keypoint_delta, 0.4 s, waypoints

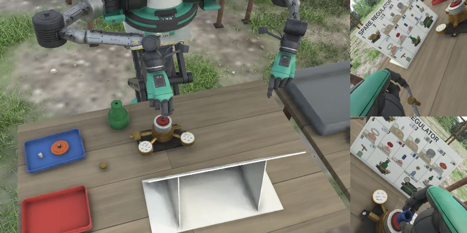R -2 824 725, 1 100 0, 28 0 -96, 17, tips 15 31 124, 24 64 125, 6 62 125, -10 41 57, -21 41 52. L 382 840 857, 0 100 1, 32 -1 95, 43, tips 15 -8 125, 15 -85 125, 6 -45 63, -10 -43 56, -22 -42 51. Base. Camera 982, 3 76 64, 100 -4 0

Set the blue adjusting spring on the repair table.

R560500590504500486496500514t501511497i499496499m500497499r499503499l500500500 L501499500495501486504501515t501487500i501513499m500500500r500500500l501501500 B500501500
